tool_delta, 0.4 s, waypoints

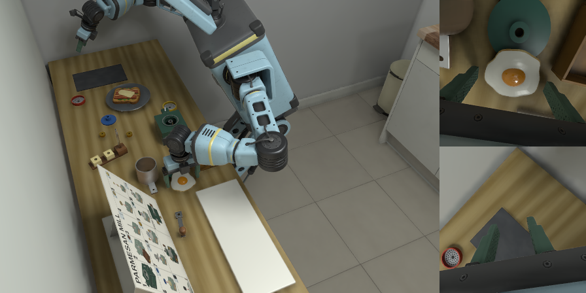R -637 990 1608, -48 87 10, 20 0 98, 45. L -132 1114 919, -1 100 0, 91 0 41, 104. Base. Camera 1137, 0 72 70, 100 0 0

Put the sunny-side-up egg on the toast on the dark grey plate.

R500501500 L500500516500500500500 B500500500
